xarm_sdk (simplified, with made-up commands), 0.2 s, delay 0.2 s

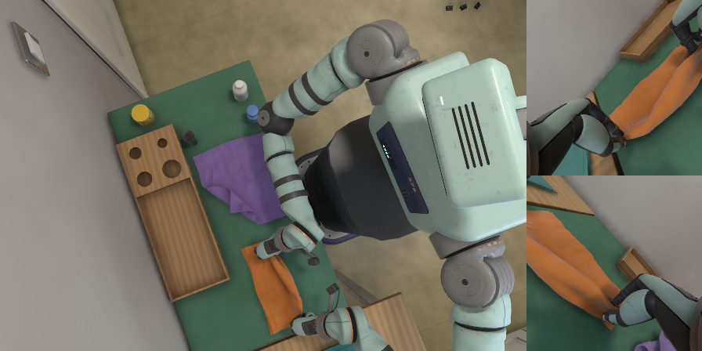R 407 73 15, 2 0 -100, 100 1 2, 0, tips 12 32 106, 14 45 106, 6 37 62. L 388 269 44, 0 0 -100, -100 -1 0, 0, tips 12 -29 104, 14 -41 105, 6 -38 53. Base. Camera 386 -3 1165, -4 -10 -99, -93 36 0
right.set_servo_cartesian([406.8, 73.0, 15.3, 179.1, -0.2, 90.4])
right.set_gripper_position(0)
right.move_thumb(12.5, 31.7, 105.5)
right.move_index(13.7, 44.9, 105.8)
right.move_middle(5.5, 37.0, 62.0)
left.set_servo_cartesian([388.3, 269.2, 44.2, 179.9, -0.2, -89.4])
left.set_gripper_position(0)
left.move_thumb(12.1, -29.3, 104.4)
left.move_index(14.3, -41.1, 104.9)
left.move_middle(5.6, -37.5, 53.0)
base.move(0.0, 0.0, 0.0)

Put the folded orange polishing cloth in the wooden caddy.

right.set_servo_cartesian([410.7, 72.8, 38.9, 179.6, -0.4, 90.4])
right.set_gripper_position(6)
right.move_thumb(13.8, 48.4, 99.8)
right.move_index(16.7, 28.9, 99.8)
right.move_middle(5.5, 37.0, 57.7)
left.set_servo_cartesian([388.1, 269.2, 44.4, 179.9, -0.2, -89.4])
left.move_thumb(13.8, -41.0, 100.3)
left.move_index(15.9, -30.0, 99.9)
left.move_middle(5.6, -37.6, 53.2)
base.move(-0.1, -0.1, 0.0)
